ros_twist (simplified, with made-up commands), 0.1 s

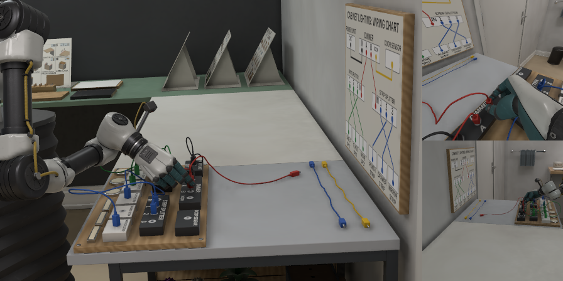R 260 -429 884, 55 -39 -74, -55 -83 2, 1, tips 15 37 125, 16 60 127, 7 45 64, -10 42 58, -22 41 52. Base. Camera -940 -1238 1363, 82 51 -25, 51 -86 -6

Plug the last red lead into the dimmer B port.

twist: {linear: {x: 0.000, y: 0.002, z: -0.012}, angular: {x: 0.00, y: 0.00, z: 0.00}}
gripper: {position: 0.000}
thumb: {thumb_x: 0.000, thumb_y: 0.000, thumb_z: 0.000}
index: {index_x: 0.000, index_y: 0.000, index_z: 0.000}
middle: {middle_x: 0.000, middle_y: 0.000, middle_z: 0.000}
ring: {ring_x: 0.000, ring_y: 0.000, ring_z: 0.000}
little: {little_x: 0.000, little_y: 0.000, little_z: 0.000}
cmd_vel: {linear: {x: 0.000, y: 0.000}, angular: {z: 0.00}}
